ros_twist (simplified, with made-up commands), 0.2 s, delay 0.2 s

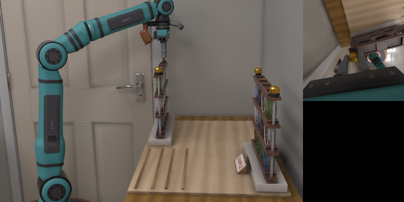R 487 363 333, 0 0 -100, 18 -98 0, 28. Camera 1047 -1423 560, -32 92 -23, 95 33 -3

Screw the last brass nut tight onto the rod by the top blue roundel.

twist: {linear: {x: 0.001, y: 0.003, z: -0.010}, angular: {x: 0.00, y: 0.00, z: 0.00}}
gripper: {position: 0.000}
